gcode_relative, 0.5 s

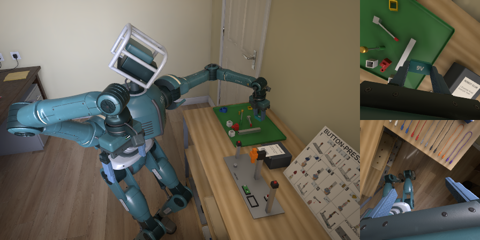R 328 -351 436, 0 0 -100, 0 -100 0, 110. L 440 519 153, 9 16 -98, 89 -45 0, 47. Base. Camera 748 -670 916, -49 67 -56, 82 57 -4

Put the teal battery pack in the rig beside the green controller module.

T2 G91 G1 X-20.0 Y-106.2 Z39.5 A0.2 B-0.4 C-3.2 S37.0
